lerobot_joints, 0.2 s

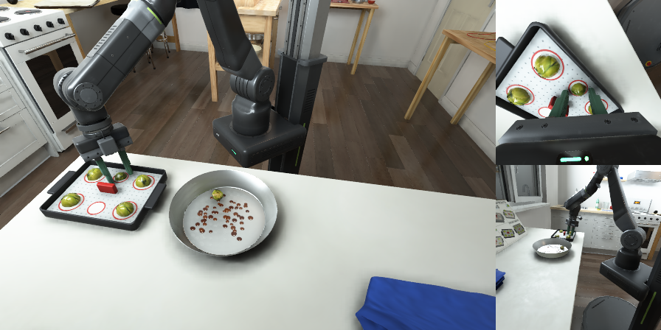R joints -16 39 84 13 56 89, 550 119 833, -3 18 -98, -98 -17 0, 38. Torso joints 357. Camera 531 680 1280, -42 -62 -66, -84 54 3
{"j1.pos": -16.1, "j2.pos": 38.9, "j3.pos": 84.1, "j4.pos": 12.9, "j5.pos": 56.3, "j6.pos": 88.9, "grip.pos": 35, "t1.pos": 356.7}

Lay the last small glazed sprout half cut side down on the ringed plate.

{"j1.pos": -16.0, "j2.pos": 38.2, "j3.pos": 83.5, "j4.pos": 13.5, "j5.pos": 58.0, "j6.pos": 88.5, "grip.pos": 35, "t1.pos": 356.8}
